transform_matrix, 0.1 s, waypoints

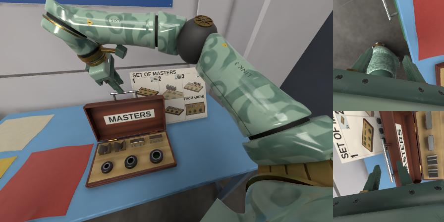R 616 -156 1071, 22 -39 -89, -84 39 -38, 37. L 405 290 909, 1 -1 -100, 51 -86 1, 70. Base. Head -38 38. Camera 190 -53 1260, 62 -49 -62, -62 -79 0
right matrix: -0.497 -0.840 0.217 0.616 -0.833 0.390 -0.393 -0.156 0.246 -0.376 -0.894 1.071; gripper: 0.037
left matrix: 0.859 0.512 0.013 0.405 0.512 -0.859 -0.010 0.290 0.006 0.015 -1.000 0.909; gripper: 0.070
base: 0.000 0.000 0.000
head: -0.663 0.664

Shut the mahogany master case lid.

right matrix: -0.493 -0.842 0.219 0.622 -0.836 0.388 -0.387 -0.163 0.241 -0.374 -0.895 1.053
left matrix: 0.854 0.519 0.020 0.405 0.520 -0.854 -0.011 0.290 0.011 0.019 -1.000 0.908
head: -0.657 0.663
